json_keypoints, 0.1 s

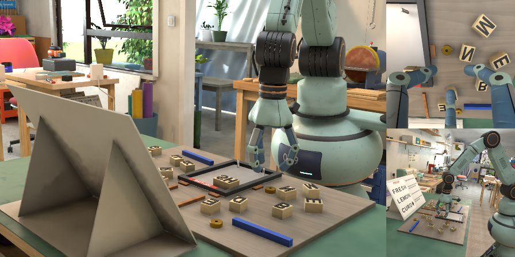R 414 134 93, 0 -2 -100, 50 87 -2, 52, tips 0 -34 147, 30 17 147, -29 17 146. Base. Camera 1264 735 412, -69 -68 -23, -70 71 2
{"arm": {"points": [413.9, 136.3, 212.8, 396.1, 102.5, 93.4, 432.3, 165.3, 92.2], "thumb": [0.0, -34.3, 146.8], "index": [29.6, 17.3, 146.7], "middle": [-29.5, 17.2, 146.5]}, "base": [0.0, 0.0, 0.000]}

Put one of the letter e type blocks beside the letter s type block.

{"arm": {"points": [402.4, 190.0, 212.1, 378.1, 162.9, 92.1, 426.7, 217.0, 92.1], "thumb": [0.0, -34.1, 146.8], "index": [29.7, 17.4, 146.6], "middle": [-29.5, 17.6, 146.4]}}
